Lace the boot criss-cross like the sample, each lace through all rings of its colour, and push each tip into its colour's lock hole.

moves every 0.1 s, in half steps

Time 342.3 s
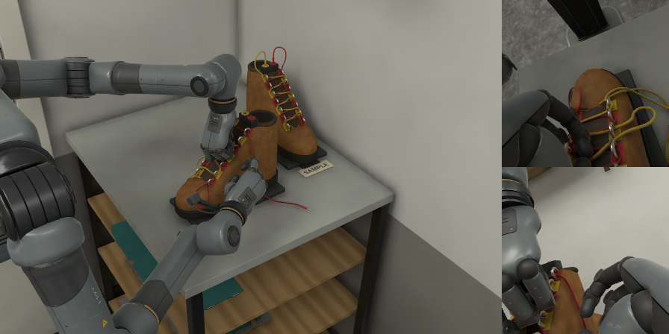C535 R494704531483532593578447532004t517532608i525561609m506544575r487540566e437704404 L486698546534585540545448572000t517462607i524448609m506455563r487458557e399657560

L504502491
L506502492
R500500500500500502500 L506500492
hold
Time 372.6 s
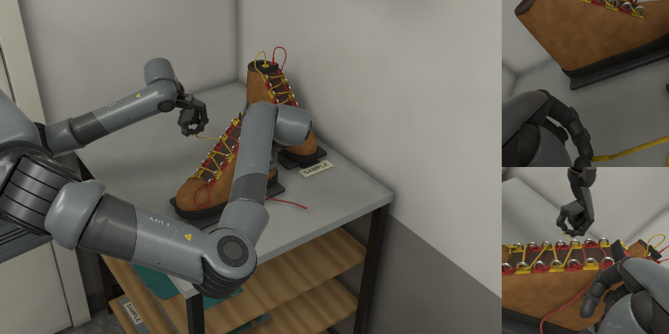C535 R509695529503599516473486595004t517532608i525560609m506544575r487540567e488666416 L461713589497599488443488419000t517461607i524449609m506456566r487458559e367694546

R502510510499564506500 L451564568500554498500
R500508508507564504500 L456562556512554491500
R498508507513564503500 L474556529518542489500i500504498r500500501
R498506507519564502500 L494544499518528489500m500500501
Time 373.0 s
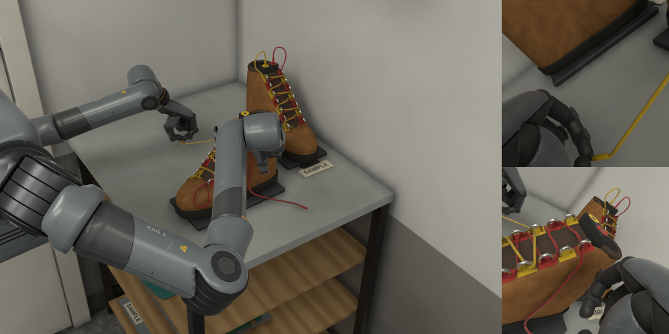C535 R509697531506598518521482596004t517532608i525560609m506544575r487540567e484672413 L452726601497600494416494445000t517461607i524448609m506456567r487458560e355693550

R499504504525562502500 L515536470513516493500
R496502501532560503500 L532528453
R494502499540554503500 L530524456t501498499i500503498m500500499r500500499
R491502498548546505500 L521520468
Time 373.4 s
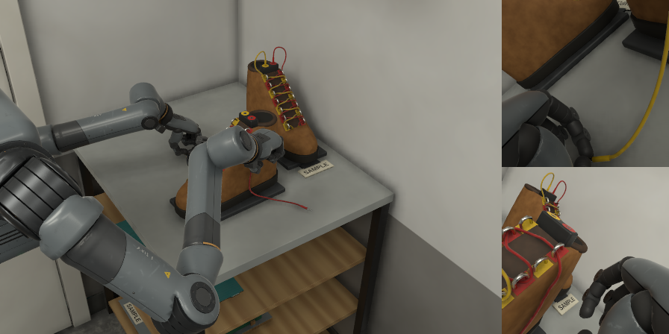C535 R509697533515592536560462571004t517532608i525560609m506544575r487540567e470688412 L457733594500600500413500451000t517461607i524449609m506456568r487458560e354696545

R489500497556532509500 L512516483
R488500495559518512500 L506508490i500502498
R490500494558500519500 L501502496t500499500i500501500
R490500494557484521500 Lt500501500i500499500
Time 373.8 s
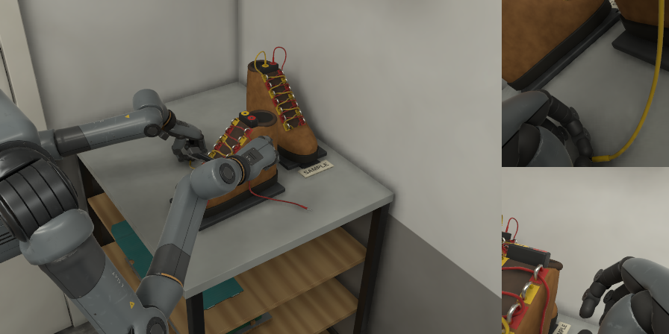C535 R505696533513571569573446542004t517532608i525560609m506544575r487540567e450701409 L459735591500600500413500451000t517461607i524449609m506456567r487458559e355697544

R492498494553472524500 L501498498t500502500i500499500
R492496494550466527500 L501496494t500502500i500498500
R494498501539466525500 L498494482t500504500i500494500m500500502r500500501
R494504510528470522500 L496494474t500508500i501490500m500501504r500501504
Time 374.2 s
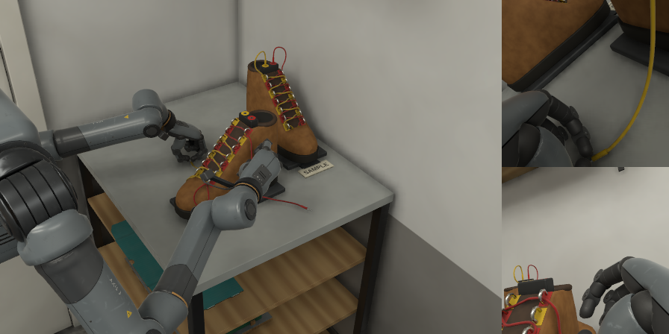C535 R502694534483542589574446540004t517532608i525560609m506544575r487540567e453698402 L459734589500600500413500451000t517463607i525446609m506456567r487458560e355697543

R496506515517482512500 L498496474t500506500m500500505r500501505
R498508517507492504500 L499498478m500500505r500501505
R497506513 Li500499500
L499502494m500500502r500500502
